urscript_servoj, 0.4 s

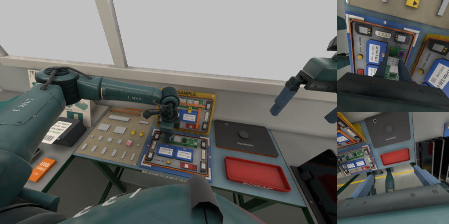R joints 119 59 -94 112 -68 103 -125, 386 -255 1058, 0 0 -100, 0 -100 0, 110. L joints 87 28 -103 100 -96 77 -18, 434 85 806, -1 1 -100, 100 -2 -1, 29. Torso joints 333. Base. Head 12 43. Camera 110 17 1265, 71 15 -69, 21 -98 0
servoj([2.0729, 1.0276, -1.6450, 1.9616, -1.1917, 1.7974, -2.1736]) # right
rq_move(0) # right
servoj([1.5097, 0.4842, -1.7928, 1.7472, -1.6674, 1.3451, -0.3123]) # left
rq_move(187) # left
set_torso([0.333])
set_base([0.000, 0.000, 0.0000])
set_head([0.2093, 0.7579])

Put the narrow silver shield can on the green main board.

servoj([1.4758, 0.2667, -1.7688, 1.5568, -1.6640, 1.3517, -0.2604]) # left
rq_move(196) # left
